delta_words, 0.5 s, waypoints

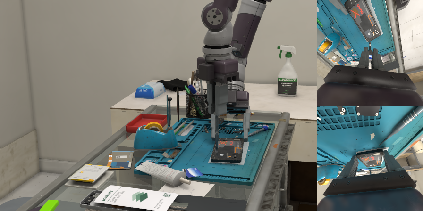R 177 461 1357, -12 80 -59, 98 0 -19, 74. L 130 346 1221, 0 100 0, 61 0 -79, 14. Base. Camera 486, -1 26 96, 100 3 0

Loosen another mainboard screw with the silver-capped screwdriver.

R right 0 cw 1 close 6 L right 1 up 2 near 1 cw 7 close 14 B500500500
